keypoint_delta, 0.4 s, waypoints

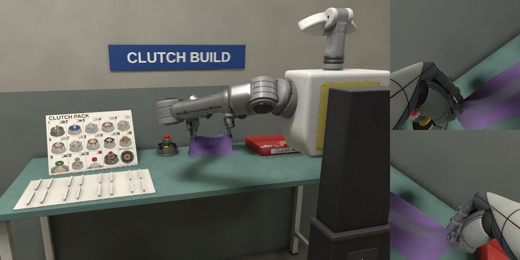R 191 453 1681, 0 100 1, -23 -1 97, 0, tips 18 45 133, 26 61 135, 6 61 135, -11 46 60. L -7 452 1631, 0 100 1, 23 1 -97, 1, tips 17 -42 133, 25 -59 135, 7 -58 135, -11 -46 60. Base. Camera 564, 0 25 97, 100 0 0

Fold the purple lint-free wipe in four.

R517469478501500499501500499t500506498i499496499m500497499r500500500 L518469478501500495499500504t500494498i500502499m500503499r500500500 B500500500
